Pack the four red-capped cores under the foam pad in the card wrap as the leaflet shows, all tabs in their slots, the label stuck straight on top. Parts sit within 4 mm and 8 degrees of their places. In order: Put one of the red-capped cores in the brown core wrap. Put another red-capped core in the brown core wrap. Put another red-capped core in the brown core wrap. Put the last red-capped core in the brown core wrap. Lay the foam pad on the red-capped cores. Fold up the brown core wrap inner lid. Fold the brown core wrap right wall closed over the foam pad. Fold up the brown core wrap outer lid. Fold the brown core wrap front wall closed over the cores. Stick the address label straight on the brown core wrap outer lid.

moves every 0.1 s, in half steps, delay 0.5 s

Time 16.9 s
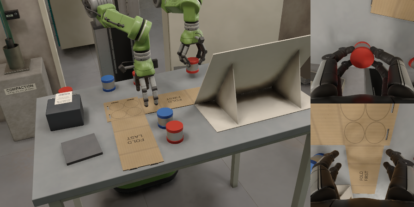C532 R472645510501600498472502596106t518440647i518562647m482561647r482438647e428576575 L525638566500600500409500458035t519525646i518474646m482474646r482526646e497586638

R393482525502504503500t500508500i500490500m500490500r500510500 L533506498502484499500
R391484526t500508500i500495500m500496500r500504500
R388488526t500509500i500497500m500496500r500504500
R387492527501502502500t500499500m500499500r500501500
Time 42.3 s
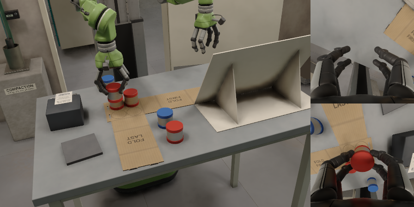C532 R449632495500600500400500495035t519475646i518526645m482526646r482474646e420567567 L539626565500600500429500429057t519536646i518464646m482463646r482537646e503580631

R501554502
R501552502
R501544504
R501534509
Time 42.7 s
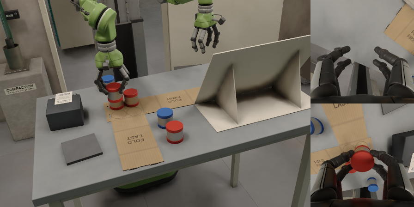C532 R449632495500600500400500495035t519475646i518526645m482526646r482474646e420567567 L539626565500600500429500429057t519536646i518464646m482463646r482537646e503580631

R501522509
R500516507
R500508503i501489497m501487496r501512497
hold
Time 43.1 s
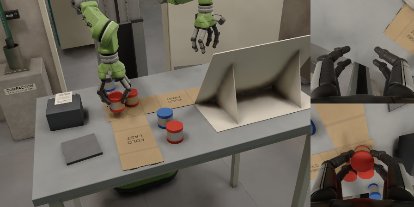C532 R450644495500600500400500495035t519475646i518526645m482526646r482474646e421570565 L539626565500600500429500429057t519536646i518464646m482463646r482537646e503580631

hold
hold
hold
R498496504
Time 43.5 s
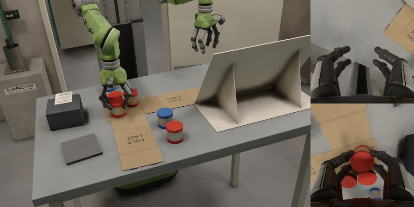C532 R450649495500600500400500495035t519475646i518526645m482526646r482474646e421572566 L539626565500600500429500429057t519536646i518464646m482463646r482537646e503580631

hold
R498496504
hold
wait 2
Rt500504499i501494499m501493499r501506499
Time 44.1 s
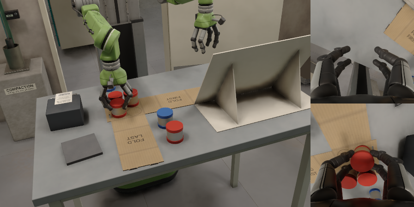C532 R450649495500600500400500495035t519475646i518526645m482526646r482474646e421572566 L539626565500600500429500429057t519536646i518464646m482463646r482537646e503580631

Rt500499500i500499500m500499500r500501500
Ri500501500m500501500r500499500
Rt500498500i500502500m500502500r500499500
Rt500498500i500502500m500502500r500498500
Rt500497500i500503500m500502500r500498500
Rt500492500i500508500m500508500r500492500
Ri500509500m500509500r500491500
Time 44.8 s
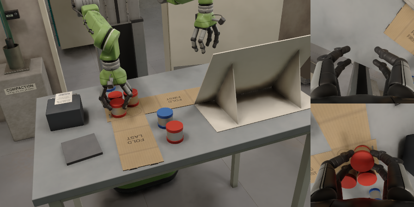C532 R450649496500600500400500495038t519473646i518527646m482527646r482472646e421572566 L539626565500600500429500429057t519536646i518464646m482463646r482537646e503580631

Ri500507500m500507500r500493500
Ri500503500m500502500r500497500
hold
Rt499499501i500500501
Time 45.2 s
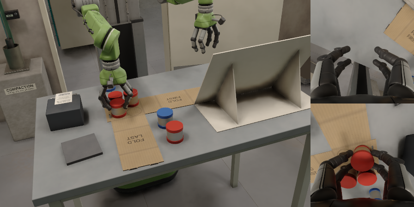C532 R450649496500600500400500495043t519471646i518529646m482530646r482470646e421572566 L539626565500600500429500429057t519536646i518464646m482463646r482537646e503580631

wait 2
R500476503 L517484527500494500500
R500452503 L536472553500486500500
R498430501 L552470576500478500500
R498426504 L560476587500476500500
R500432503e500470497 L563484592501474502500
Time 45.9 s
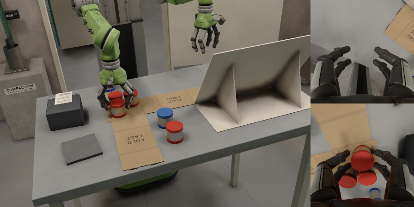C532 R450649496500600500400500495058t519463647i518537647m482537646r482463646e421572566 L539626565500600500429500429057t519536646i518464646m482463646r482537646e503580631

R500448503 L566492593503474500500
R498470501 L566502593502474499500
L563512588502476499500
L548526571502478499500
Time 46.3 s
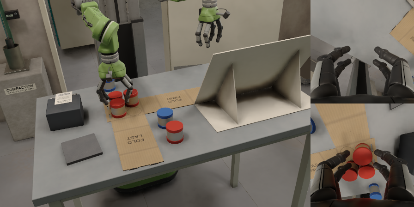C532 R450641496500600500400500495058t518463647i518537647m482537646r482463646e420570567 L546622574500600499436500423057t519536646i518464646m482463646r482537646e502579635

L532536548502482499500
L514526527
L504508509
hold
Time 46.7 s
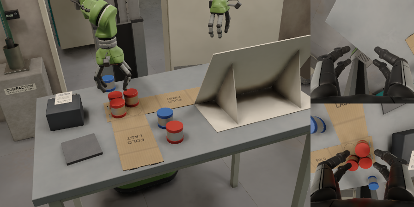C532 R450630496500600499400500495058t518463647i518537647m482537646r482463646e420566568 L559620592500600499451499413057t519536646i518464646m482463646r482537646e502577640

hold
hold
hold
B502500500
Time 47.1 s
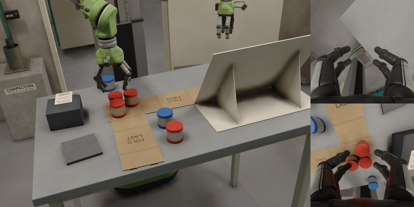C532 R450630496500600500400500495058t518463647i518537647m482537646r482463646e420566567 L567626603499600499462499408057t519536646i518464646m482463646r482537646e502580641

B508498500
B518496500
B527494500
B535493500
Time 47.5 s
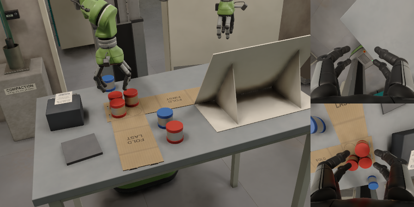C532 R450630496500600500400500495058t518463647i518537647m482537646r482463646e420566567 L567626603500600500462500408057t519536646i518464646m482463646r482537646e502580641

B543492500
B549491499
B552490499
B553489500
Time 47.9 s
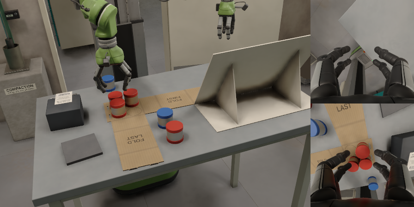C532 R451629492500600499400500495058t518463647i518537647m482537646r482463646e421566564 L568626600500600499462499408057t519536646i518464646m482463646r482537646e503580638

B554489500
B553489500
B550490500
B545491500
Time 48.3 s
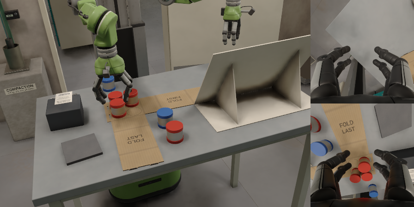C532 R454630469500600500400500495058t518463647i518537647m482537646r482463646e424565541 L571626577500600500462500408057t519536646i518464646m482463646r482537646e506580615

B539492499
R499496506 B531493499
B522495500
B513498500
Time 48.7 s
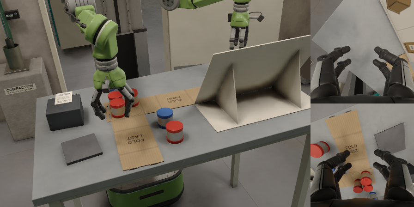C532 R456630450500600500400500495058t518463647i518537647m482537646r482463646e426566524 L573626557500600500462500408057t519536646i518464646m482463646r482537646e508580598

hold
hold
hold
hold
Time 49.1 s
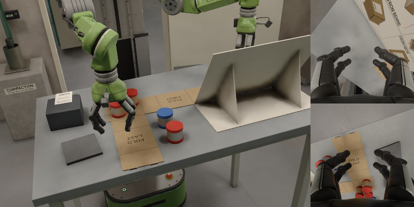C532 R458630434500600500400500495058t518463647i518537647m482537646r482463646e428566508 L575626541500600500462500408057t519536646i518464646m482463646r482537646e510580581

hold
hold
hold
hold
